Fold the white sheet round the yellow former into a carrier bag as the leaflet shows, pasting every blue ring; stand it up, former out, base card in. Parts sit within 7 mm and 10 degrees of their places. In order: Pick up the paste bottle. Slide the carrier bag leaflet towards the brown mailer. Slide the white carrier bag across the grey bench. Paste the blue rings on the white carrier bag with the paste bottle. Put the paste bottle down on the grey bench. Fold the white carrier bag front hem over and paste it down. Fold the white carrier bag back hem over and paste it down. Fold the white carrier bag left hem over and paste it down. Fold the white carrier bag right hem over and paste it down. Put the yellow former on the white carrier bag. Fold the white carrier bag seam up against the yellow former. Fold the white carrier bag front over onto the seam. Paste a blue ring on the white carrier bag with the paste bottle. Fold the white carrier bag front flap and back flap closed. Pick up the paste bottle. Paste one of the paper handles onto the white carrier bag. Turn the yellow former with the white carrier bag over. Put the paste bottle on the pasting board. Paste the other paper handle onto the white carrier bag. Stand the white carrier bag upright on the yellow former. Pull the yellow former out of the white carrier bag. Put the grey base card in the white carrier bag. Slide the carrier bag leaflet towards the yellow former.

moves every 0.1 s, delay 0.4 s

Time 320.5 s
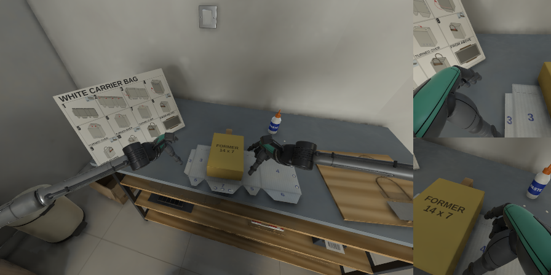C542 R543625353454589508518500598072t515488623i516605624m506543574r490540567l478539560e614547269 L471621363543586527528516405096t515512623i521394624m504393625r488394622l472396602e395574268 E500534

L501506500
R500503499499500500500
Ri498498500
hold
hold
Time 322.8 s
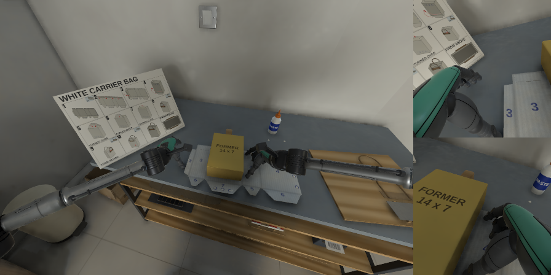C542 R543630354454588510518498598070t516488623i515602625m506543574r490540567l478539560e613549271 L473626363528591530524523406096t515512623i521394624m504393625r488394622l472396602e399577270 E500534

L501502500
L502501501
R500508497 L503500501
L503500500500500499500
L501500500499500493500e495497498
L498499501498500487500
L497499502497499483500t503501500
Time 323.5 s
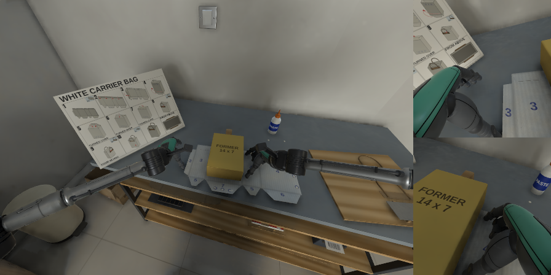C542 R543630354454588510518498598070t516488623i515601625m506543574r490540567l478539560e613550271 L473626363528591530524523406096t515512623i521394624m504393625r488394622l472396602e400577271 E500534

L497500501496499482500
L498500501497500482500t503501500
Rt499501500 L499501501497500483500t503501500
L500502501497500485500
L501503500498500487500
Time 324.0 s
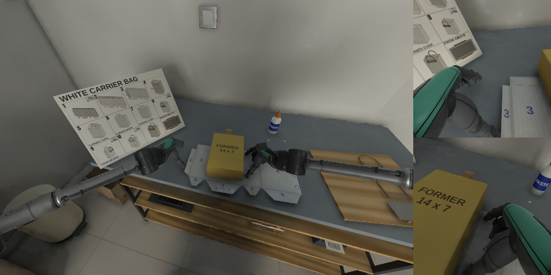C542 R543630354454588510518498598070t516487623i515601625m506543574r490540567l478539560e613550271 L473625363548584526529513405096t514512623i521394624m504393625r488394622l472396602e397576268 E500534

L503502500499500491500
Ri499490502 L504501500
Rt498502500 L504501500
Rt499504500
Rt499505501
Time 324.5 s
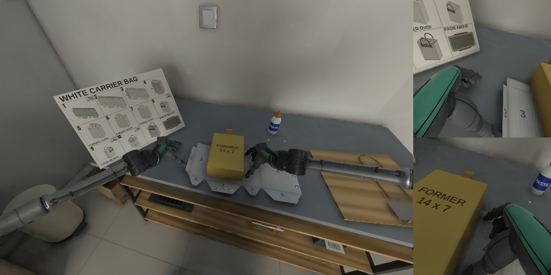C542 R543630354454588510518498598070t516487623i515601625m506543574r490540567l478539560e613550271 L474625363568570523530502405096t516512623i521394624m504393625r488393621l472396602e395577265 E500534

Rt498505501
Rt498505501 Lt500501500
hold
L500502501r499501501
L500503502
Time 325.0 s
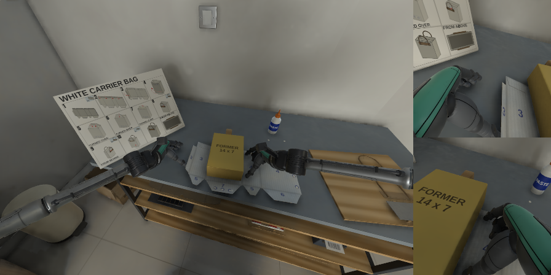C542 R543630354454588510518498598070t516488622i515602625m506543574r490540567l478539560e613549271 L475626362568570523530502405096t516512623i521394624m504393625r488393621l472396602e395577265 E500534

Rt497503500
hold
L501502501t500499500r498500500
Rt497504501
hold
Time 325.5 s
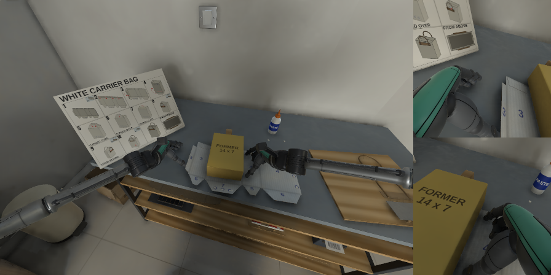C542 R543630354454588510518499598068t516490623i515602625m506543574r490540567l478539560e613549271 L475626363568570523530502405096t516513623i521394624m504393625r489393622l472396602e395577265 E500534

Lr498500500
Rt497504501
Rt496503500 Lr497500500
hold
Lt500499500
Ri498489502
Rt496503501 Lt501498500
Lt501500500r498500500
Lt500501500
Lt500502500
hold
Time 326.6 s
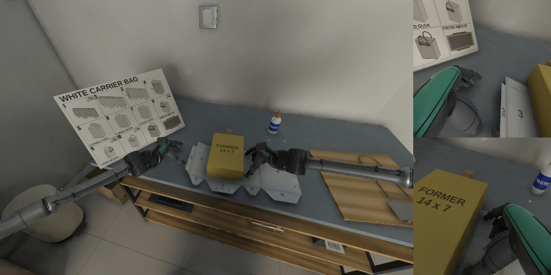C542 R543630354454588510518499598068t516490623i515602625m506543574r490540567l478539560e613549271 L475626363568570523530502405096t515511623i521394624m504393625r487393622l472396602e395577265 E500534

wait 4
Rt496503500i499490502 Lt501499500
hold
hold
Lt501499500
Lt501498500
Lt501497500
Lt501499500
Lt500503500
Lt500502501
Lt499502500
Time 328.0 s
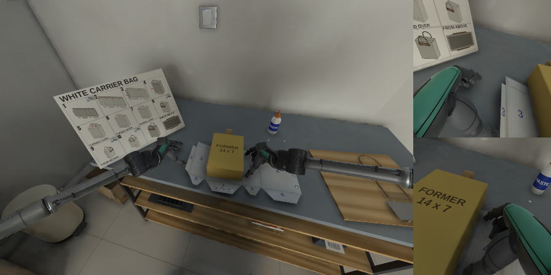C542 R543630354454588510518499598067t515490623i515602625m506543574r490540567l478539560e613549271 L475626363568570523530502405096t516509623i521394624m504393625r487393621l472396602e395577265 E500534

Lt500502499
Lt500502499
L503503500499500502500t500501500
L506502500500500504500
L510500499500500506500t501500500
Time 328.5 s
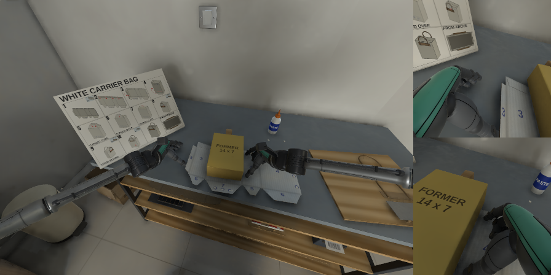C542 R543630354454588510518499598067t515490623i515602625m506543574r490540567l478539560e613549271 L475626363568570523530502405096t515511623i521394624m504393625r487393621l472396602e395577265 E500534

L511498499500500508500
L512493499501500510500r500501500e506498509
L513490499502500511500r502500500e506497511
L515489500502505511500r502500500
L517491501501510511500
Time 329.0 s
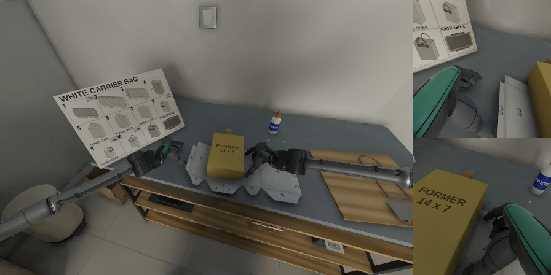C542 R543630354454588510518499598067t515490623i515602625m506543574r490540567l478539560e613549271 L478626362563574524530505405096t515512623i521394624m504393625r486393621l472396602e397578266 E500534

Ri500489502 L517491502501513512500t501500500
L517492502501514511500t501499500
L522495501499515507500
L526498500497515503500t501499500
L525504500497513500500t501499500
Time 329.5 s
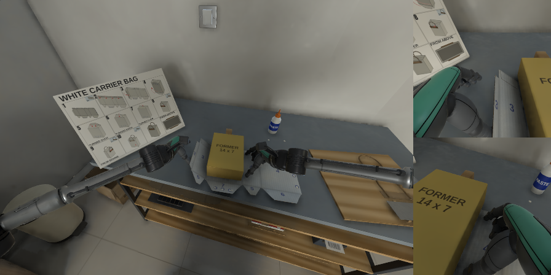C542 R543629354454588510518499598067t515490623i515602625m506543574r490540567l478539560e613549271 L485621361549585521519513403096t515512623i521394624m504393625r488393621l472396602e401575273 E500534

R499507497i499490502 L521509499497509500500t501498500
R496499497501499499500 L516513499497506500500t501497500
R493491498503499499500 L511514500498505500500t501498501e509499507
R492490500503500500500t498501500i499497501 L507511500t501498501
R492493501t502497500i500510498 L505504499
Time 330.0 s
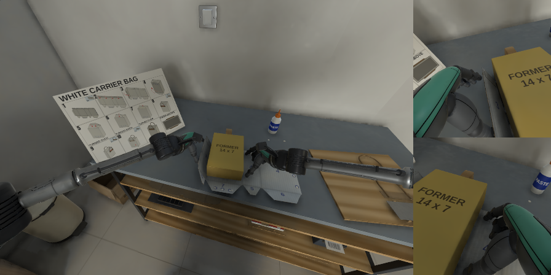C542 R543630354454588510518499598067t516490623i516601625m506543574r490540567l478539560e613549271 L496621361545589507493512401096t516510623i521394624m504393625r488393621l472396602e406572280 E500534

R492497500t503496500i500512497 L504501498500500500500
R492498501t503496500i501510498 L503500499t500503500
Ri501506498 L503500500t499504499
R496499500t505498500i502504499 Lt500505499
Rt505498500i502504499 Lt501504498
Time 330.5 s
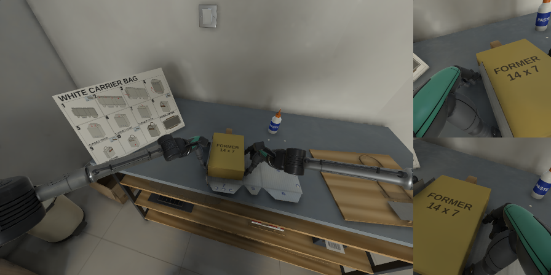C543 R539626354455588513518495598067t512490623i514601625m506543574r490540567l478539560e613550270 L501625360545589502487509401096t516507624i521394624m504393625r488393621l472396602e409572282 E500534

R497499500500499500500t506498500 Lt502503499i503501500
Ri503503499 Lt503501499
Rt506498499 Lt504500500
Lt504498501i503501501
Ri503503499 L502500498t505497502
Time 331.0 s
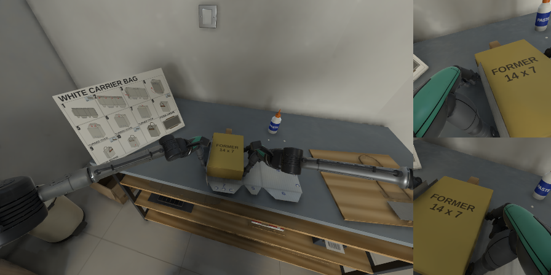C543 R538626354455588512518495598071t512489623i514606624m506543574r490540567l478539560e612550271 L501625360545589503487509401096t513511623i519394624m504393625r488393621l472396602e410572282 E500534

Rt505499500 Lt505496502i504501501
Rt503499500i503504499 Lt506497501
R498499499t504500500i504504499 L501500499499501499500
R499499499t506500500 L498500500498501497500t506499500
R500499500 L497495501498501497500
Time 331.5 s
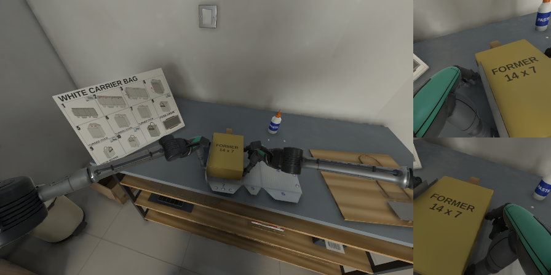C543 R539626354455589512518495598072t514487622i514605624m506543574r490540567l478539560e612550271 L501625360545589503487509401096t514510623i520394624m504393625r488393621l472396602e409572282 E500534

R501499500500499500500t504499500 L498488501498500498500i502502500
R501499500t503499500 L500482501495500500500i501502500
Ri501500500 L500480502489501502500t502500500
R500499500 L501481502483502503500i500499500
Rt501500499i500499500 L502484502478501503500t501500500i499501500
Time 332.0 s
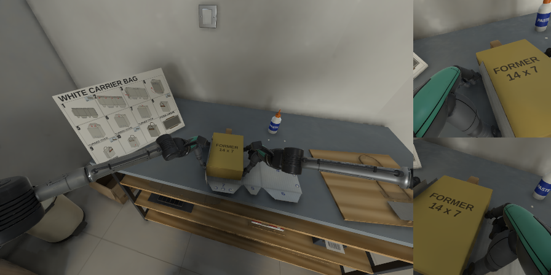C543 R539626354455589512517495598073t517487623i517608623m506543574r490540567l478539560e612550270 L500623360547588500487507401096t517509623i523395625m504393625r488393621l472396602e408570282 E500534

L504488500480497502500i499503501
Rt501501500i499499500 L505491498486491502500t500499500i499504501e513489511
Rt497502501 L506495496492488502500t498502500i500506502
Rt500502501 L506498496498488501500t498503500i500506502
Rt498502500i499499500 L506502497502490501500t498503499i501505502
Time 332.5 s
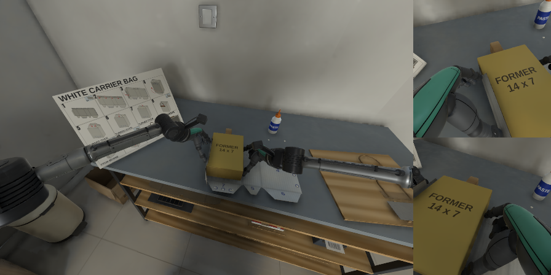C543 R539626354455589512517495598074t518486622i517607623m506543574r490540567l478539560e612549270 L500615360544586474487477403096t518509623i521396624m504393625r488393621l472396602e414563289 E500534

Rt500501500 L504503497505492502500i501505501
Rt499501500i500499500 L503504497507496501500
Rt503501501i500497501 L502505498508499501500t502499500i501502500
Ri500495502 L502505499508500500500t502497500
Rt500501501i501494502 L501504499507501500500t501496501i501502501
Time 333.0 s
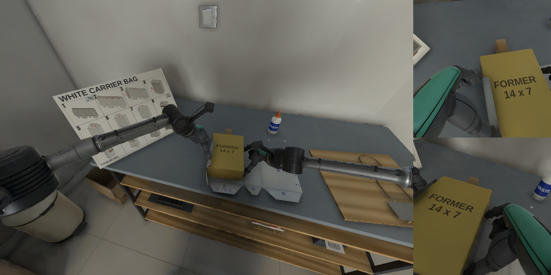C543 R539626354455589512517495598072t514488622i515606623m506543574r490540567l478539560e613549271 L503614359546586479506474404096t514512622i521401626m504393625r488393621l472396602e415561291 E500534

Rt501501500i501494502 L500504499505501500500t500496501
Rt503501500i502494502 Li501502500
Ri502494502 L501503500501501500500i501501500
Rt502501500 Lt498496501i501500500
Rt502501500i501495501 Lt497495501i501501500
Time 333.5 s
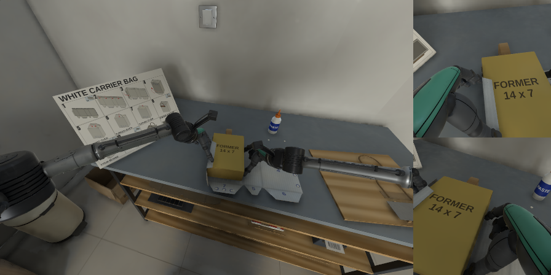C542 R539626354455589512517495598070t514488623i515602624m506543574r490540567l478539560e613549271 L503616359546588490507485401096t517511622i521402626m504393625r488393621l472396602e413563289 E500534

Rt503501500 Li501500500
Li502500500
Rt502501500 Lt497496501
Rt501502501 Lt496496501i502502501
hold
Rt502503501i502498501 Li502501500
Rt505503500 Lt496496500i502500500
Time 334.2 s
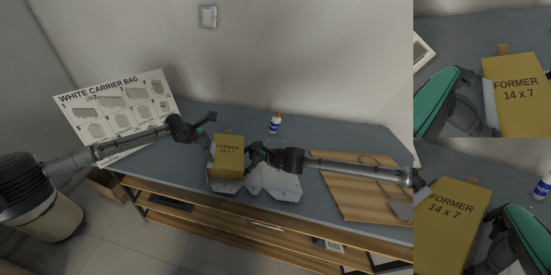C542 R540626354455589512517495598067t516489622i515597626m506543574r490540567l478539560e613550271 L503616359546588489507485401096t517511623i520402626m504393625r488393621l472396602e413563289 E500534

Rt504502500 Lt495496500
hold
Rt503502500 Lt495496501
Ri502499500 Li503500500
Ri501499500
Ri501500500
Rt503501501 Lt495496500
Re501508496
Re502516492 Lt494496500
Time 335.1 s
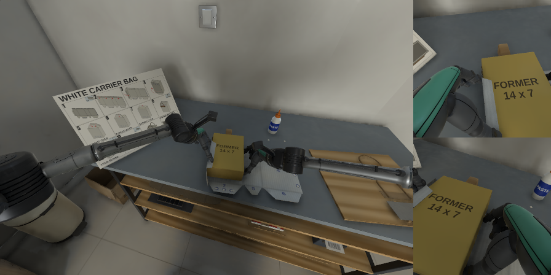C542 R540626354455589512517495598063t516492622i516597626m506543574r490540567l478539560e613549271 L503615359546588490507485401096t516511623i520402626m504393625r488393621l472396602e413563289 E500534

Re502520490
Rt503499499e501521489 Lt494496501
R498499501501499501500e499522488
Rt503500500e498522488 Li503501500
Rt504500500e497522489 Lt494496500
Rt503500500e496523489 Li503501501
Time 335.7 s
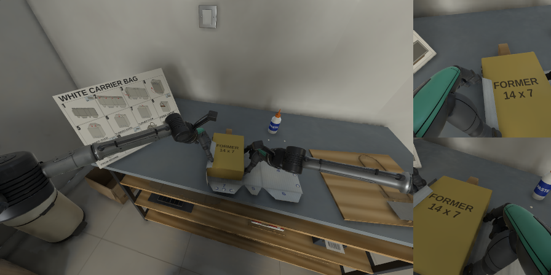C543 R540626354455589512517496598063t516493623i515597626m506543574r490540567l478539560e613556267 L503615359546588489507484401096t516510622i521402626m504393625r488393621l472396602e413563289 E500534

Rt502500500i502500500e495524489 Li503501501
R498499501e493525488
Re491525488 Lt494497500i503501500
Re489526487
Re487527487 Li503500500
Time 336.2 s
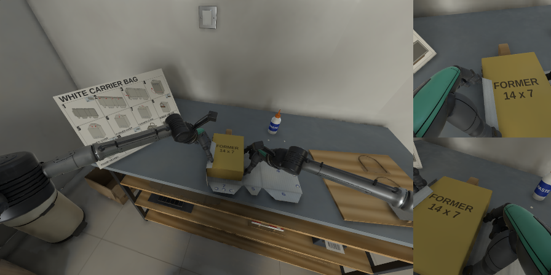C542 R540626354455588512516495599064t517491622i515597626m506543574r490540567l478539560e612568261 L503616359546588489507484401096t516510623i521402626m504393625r488393621l472396602e413563289 E500534

Ri503500500e484528486 Lt494496500
R499498501e481529486
Re478529486 Li503500500
R499499501501500500500i503499501e475529486 Lt494496501
R502498500e480522488
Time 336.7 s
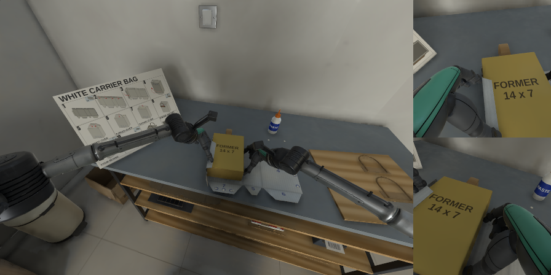C542 R539627354455588511516496599064t517491622i515597626m506543574r490540567l478539560e606582254 L503615359546588489507484401096t516510623i521402626m504393625r488393621l472396602e413563289 E500534

R506494499i502499501
R513490493501507500500t500499500 Lt493496500
R521487482503518501500t497497501 Li502500500
R524486473504526501500i498507498 Li501500500
R524485469505530501500t498498500i498510497
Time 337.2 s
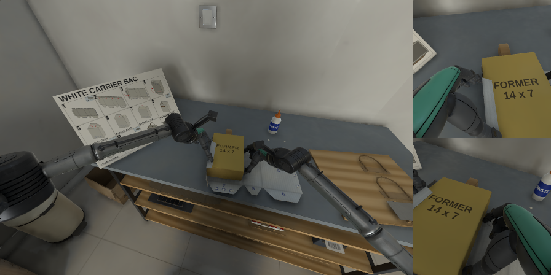C543 R540625354455588512516495599063t518491623i517595626m506543574r490540567l478539560e597593248 L504615359546588489507484401096t516510623i522402626m504393625r488393621l472396602e414563289 E500534

R523485468505531501500 Lt494497500
R523486467505530501500i499504499 Li500501500
R522489466505530501500
R521493465505531501500 Li500502500
R520498465504531501500e471508468
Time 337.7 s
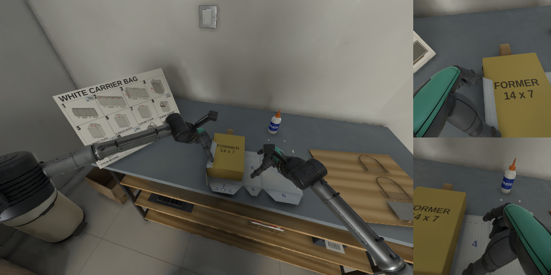C542 R552617341463585537557489582071t515488623i516604624m506543574r490540567l478539560e595598229 L504615359546588489507484401096t515510623i522401626m504393625r488393621l472396602e414563289 E500534

R519504464504530501500e473504470 Lt495497500
R517509464505530501500e471503471 Li500502501
R516512463505531501500e469502474 Li500503501
R514512463505531500500e469501478 Li500504501
R512513463504531500500e471500483
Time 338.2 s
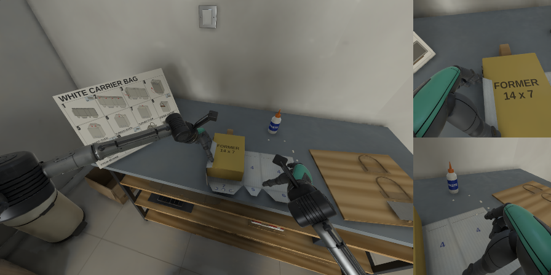C542 R562614325485581557588485544072t515488623i515605624m506543574r490540567l478539560e581602210 L504615359546588489507485401096t515510623i521402626m504393625r488393621l472396602e414563289 E500534

R508510472503524501500e483500492 Li501504501
R504505486502512500500e494501498 Li501504501
Re499501501 Lt496498500
hold
Li500502501
